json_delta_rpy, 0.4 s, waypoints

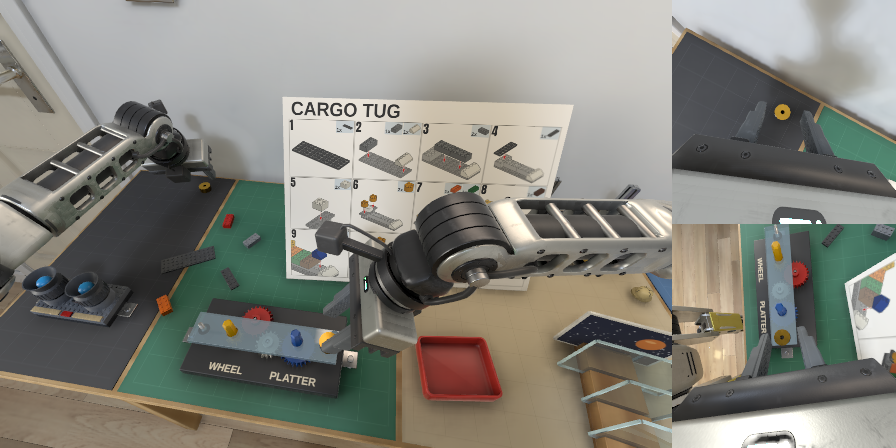R 279 -20 891, 5 52 -86, 99 -11 -1, 37. L 672 247 850, 53 1 -85, 3 -100 0, 49. Base. Camera 119 -8 1263, 67 -7 -74, -10 -100 0

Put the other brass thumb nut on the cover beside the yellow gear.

{"right": {"position": {"x": 46.6, "y": -17.6, "z": 28.9}, "rotation": {"roll": -6.3, "pitch": 1.5, "yaw": -33.1}}, "left": {"position": {"x": 7.4, "y": -0.6, "z": -32.0}, "rotation": {"roll": 0.4, "pitch": -0.1, "yaw": 0.0}}, "base": {"forward": -0.2, "left": 0.1, "turn_left": 0.0}}
